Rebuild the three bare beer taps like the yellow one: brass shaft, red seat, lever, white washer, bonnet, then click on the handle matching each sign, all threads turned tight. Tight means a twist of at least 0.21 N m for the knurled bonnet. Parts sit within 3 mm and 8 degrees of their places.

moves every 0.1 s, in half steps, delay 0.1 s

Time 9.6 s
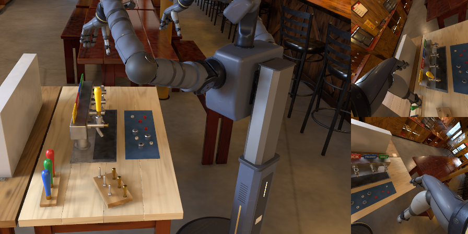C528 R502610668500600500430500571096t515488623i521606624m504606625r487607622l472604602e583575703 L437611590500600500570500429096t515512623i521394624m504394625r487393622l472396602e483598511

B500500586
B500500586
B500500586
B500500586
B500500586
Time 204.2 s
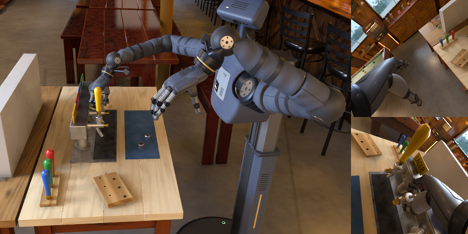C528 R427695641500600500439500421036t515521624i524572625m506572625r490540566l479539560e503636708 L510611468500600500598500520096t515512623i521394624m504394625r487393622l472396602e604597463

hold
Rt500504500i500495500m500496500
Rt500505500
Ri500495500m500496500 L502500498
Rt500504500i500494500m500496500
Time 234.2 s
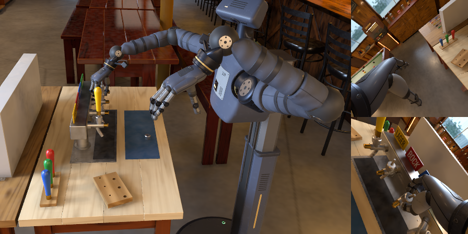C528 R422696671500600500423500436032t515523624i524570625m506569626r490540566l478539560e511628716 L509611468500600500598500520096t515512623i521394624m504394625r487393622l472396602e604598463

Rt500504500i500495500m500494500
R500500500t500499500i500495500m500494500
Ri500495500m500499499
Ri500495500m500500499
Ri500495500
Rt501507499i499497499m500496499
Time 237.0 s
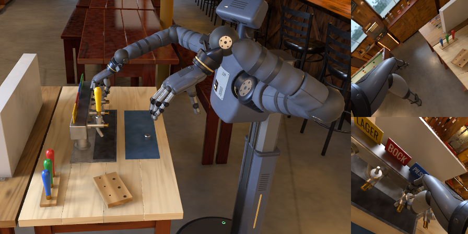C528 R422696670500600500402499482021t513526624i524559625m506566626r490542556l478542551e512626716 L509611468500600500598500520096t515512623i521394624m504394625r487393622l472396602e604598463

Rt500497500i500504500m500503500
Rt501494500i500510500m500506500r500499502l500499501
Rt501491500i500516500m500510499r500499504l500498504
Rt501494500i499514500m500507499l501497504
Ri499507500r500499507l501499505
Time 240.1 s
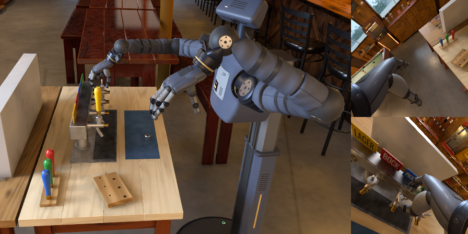C528 R422684671500600500401500483044t515517624i523577625m506576625r490540566l479539559e515643716 L509611468500600500598500520096t515512623i521394624m504394625r487393622l472396602e604598463

R500500500e497544484
Re497534486
hold
hold
R523508492500496500500
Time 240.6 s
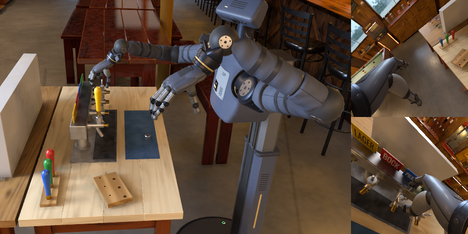C528 R422684671500600500401500483044t515517624i523577625m506576625r490540566l479539559e515652713 L509611468500600500598500520096t515512623i521394624m504394625r487393622l472396602e604598463

R548518482500492500500
R573528473500490500500
R588532466500488500500
R598538465500486500500
R598540463500484500500
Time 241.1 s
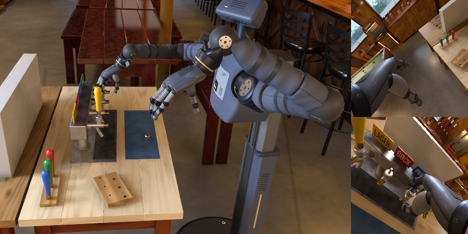C528 R436689666500600500403500476044t515517624i523577625m506576625r490540566l479539559e524649719 L509611468500600500598500520096t515512623i521394624m504394625r487393622l472396602e604598463

R596544463498482498500
R594548464498482498500
R591556466500484498500
R588562466500486498500
R579570469500486500500
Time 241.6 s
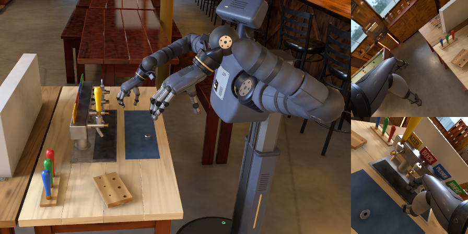C528 R461701656500600500408500462044t515517624i523577625m506576625r490540566l479539559e535637726 L509611468500600500598500520096t515512623i521394624m504394625r487393622l472396602e604598463

R573576473500484500500
R564580476498484500500
R554578479498484500500
R539566486
R523550490
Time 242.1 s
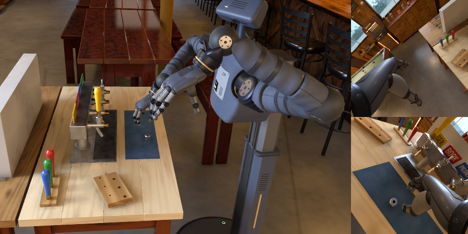C528 R480721649500600500414500449044t515517624i523577625m506576625r490540566l479539559e538642726 L509611468500600500598500520096t515512623i521394624m504394625r487393622l472396602e604598463

R511528495
hold
hold
R500500502
hold
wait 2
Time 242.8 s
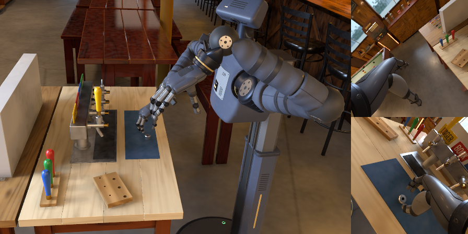C528 R483728648500600500414500448044t515517624i523577625m506576625r490540566l479539559e540647725 L509611468500600500598500520096t515512623i521394624m504394625r487393622l472396602e604598463

R498520500t500502500
R498542500502500498500t500506499i500498500m500497499r500500499
R500550500t500501500i500500501m500499500r500500499
R500542500t500505500i500497500m500497500
R500526500t500499501i500498500m501500501r500500501
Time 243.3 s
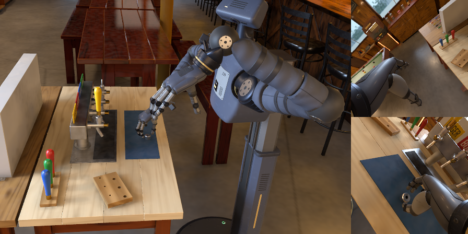C528 R483736648501600500414501448040t515520624i523576626m506575625r490540566l479539559e541653723 L509611468500600500598500520096t515512623i521394624m504394625r487393622l472396602e604598463

Rt500504500i500497500m500498500r500501500
Rt500498500i501500500m500501500r500500501
hold
Rt500503500i500496500m500496500
Rt500504500
Ri500495500m500495500
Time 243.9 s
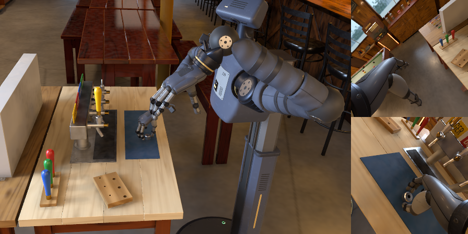C528 R483738648501600501414501448035t515522624i524572625m506572625r490540566l479539559e541656723 L509611468500600500598500520096t515512623i521394624m504394625r487393622l472396602e604598463

Rt500503500i500495500m500495500
Rt500503500i500495500m500495500
Rt500503500i500495500m500495500
Rt500499500i500497500m500495500
Rt500501500i500499500m500499500
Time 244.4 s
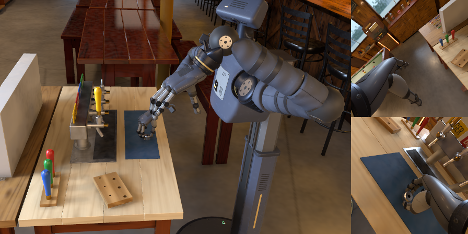C528 R483738648501600501414501448025t515525624i524566626m506565625r490540566l479539559e541656723 L509611468500600500598500520096t515512623i521394624m504394625r487393622l472396602e604598463

Rt500507499i499497499m500498499r500500498
Rt501514497i499495498m500497498r500500497l500500497
R500496500t501516496i499493498m500495497
R500478500t501514496r500500497
R498456502t501514497i499492498m500493498r500500497l501501498
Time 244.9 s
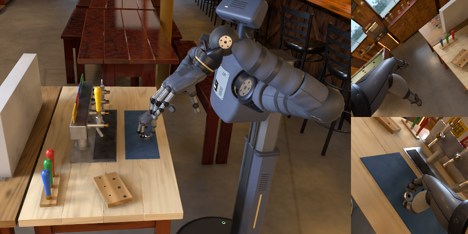C528 R483738648501600501414501448022t515527624i524565625m506564625r490540564l479539557e541655723 L509611468500600500598500520096t515512623i521394624m504394625r487393622l472396602e604598463

R487440511500498500500r500500497l501501498
R474432522500494500500r500500497l501501498
R461424533498492500500t501514496r500500497l500500498
R450420542498492500500
R443420547500492500500r500501497l500500498
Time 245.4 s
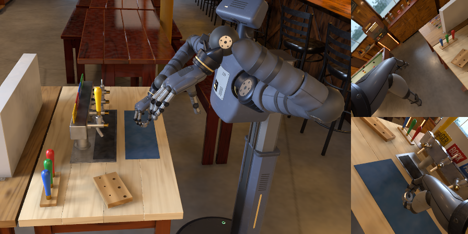C528 R476720653500600500417500445022t515527624i524565625m506564625r490540559l479540554e538640726 L509611468500600500598500520096t515512623i521394624m504394625r487393622l472396602e604598463

R441422549500492500500
R439428551500494500500
R437434552500494500500r499501499l500501499
R435440556500492500500
R430442558500490500500
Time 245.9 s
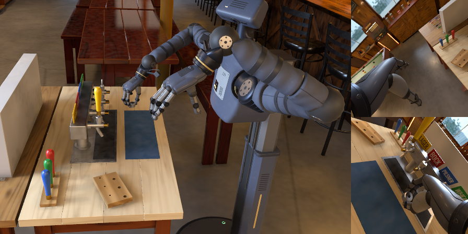C528 R460701667500600501420500440022t515527624i524565625m506564625r490541557l479541552e537625728 L509611468500600500598500520096t515512623i521394624m504394625r487393622l472396602e604598463

R428446558500490500500r500502499
R428448560500490500500
R428452562500490500500
R426452561500492500500
R426454561500492500500
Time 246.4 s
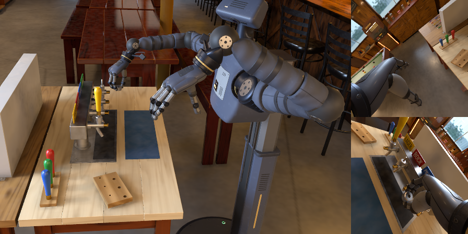C528 R441687683500600500426500433022t515527624i524565625m506564625r490543556l478541551e533635726 L509611468500600500598500520096t515512623i521394624m504394625r487393622l472396602e604598463

R426456561502492500500
R426458559502490500500
R431460556502492500500
R448476543502494500500
R465490531
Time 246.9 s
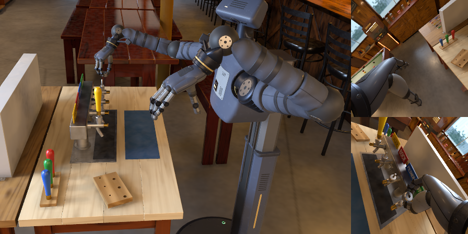C528 R422676698500600499431499427022t515527624i524565625m506564625r490543556l478541551e514646714 L509611468500600500598500520096t515512623i521394624m504394625r487393622l472396602e604598463

R484500517502500500500
R495500508
hold
hold
hold
hold
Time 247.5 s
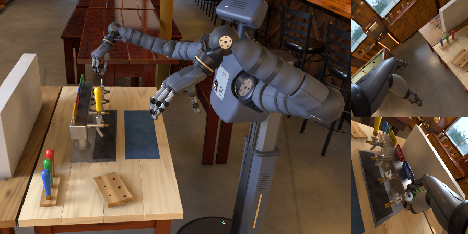C528 R419676701500600500432500427022t515527624i524565625m506564625r490543556l478541551e508645710 L509611468500600500598500520096t515512623i521394624m504394625r487393622l472396602e604598463

hold
R502516500
R500534500
R500546500
R498546500
R500538500
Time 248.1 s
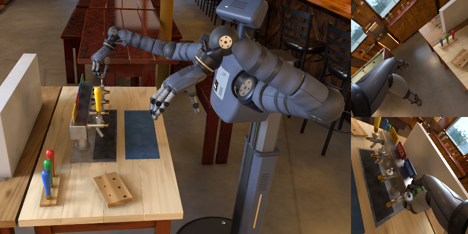C528 R419682701500600500432500427022t515527624i524565625m506564625r490543556l478541551e509648710 L509611468500600500598500520096t515512623i521394624m504394625r487393622l472396602e604598463

R500524500
R502516500
R502516500
R500518500
R500522500
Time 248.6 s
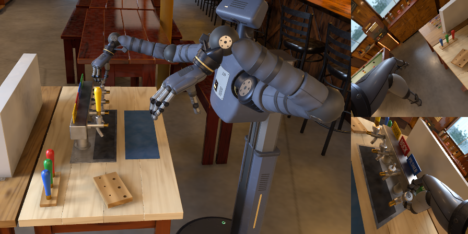C528 R419689701500600500432500427022t515527624i524565625m506564625r490543556l478541551e510650710 L509611468500600500598500520096t515512623i521394624m504394625r487393622l472396602e604598463

R502526500
R502528500
R502518500
hold
hold
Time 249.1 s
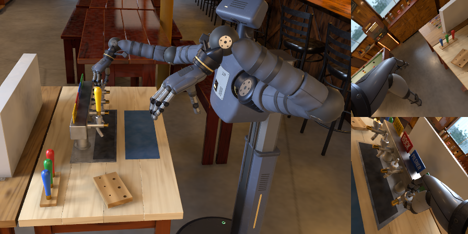C528 R419695701500600500432500427022t515527624i524565625m506564625r490543556l478541551e510653709 L509611468500600500598500520096t515512623i521394624m504394625r487393622l472396602e604598463

R505504516t501510498i499494499m500495498
R505504531t500503499i500498499m500498499
R481502536t500498500i500499500m500499500
R459502530t499495500i499498499m500500499
R482502494t499493501i498497499m500504500
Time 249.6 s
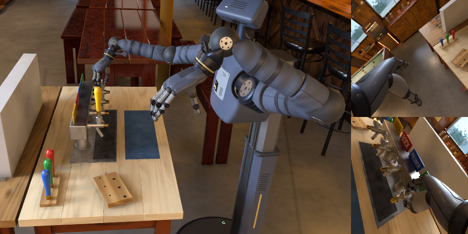C528 R417695704500600500432499427023t516530623i526571626m506565625r490543556l478541551e507652707 L509611467500600500598500520096t515512623i521394624m504394625r487393622l472396602e604598463

R520498456t500492500i499505499m500508500r500499501l500499501e539510530
R551496444t500495500r500499502l500499504
R567494468i500504500r500498506l500499503
R556496503498500500500r500499504l501499506 L504500498
R504498549r500497504 L500500500
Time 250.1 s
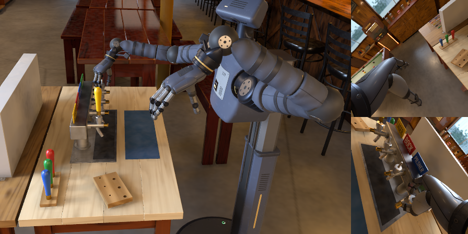C528 R423695698500600501432500427036t515521624i524572625m506572625r490542559l478540554e515652713 L509611468500600500598500520096t515512623i521394624m504394625r487393622l472396602e604598463

R453502570r500498503l501499504
R425504553r500499503l500500502
R434506520m498487498l500500501 L493500505
R480502476i498492499m499496499
R527498448i499498500m500499500r500501501
